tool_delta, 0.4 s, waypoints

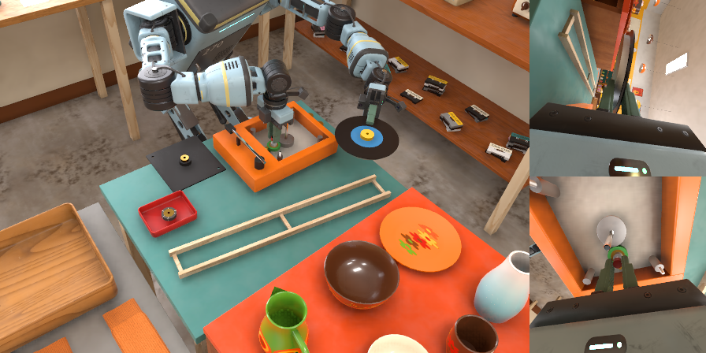R 51 964 1095, 1 100 0, 57 0 -82, 15. L 320 898 1079, -27 1 -96, 1 -100 -1, 13. Camera 1030, 2 72 69, 100 -3 0

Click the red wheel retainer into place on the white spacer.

R500500509500500500485 L500501500499500500487
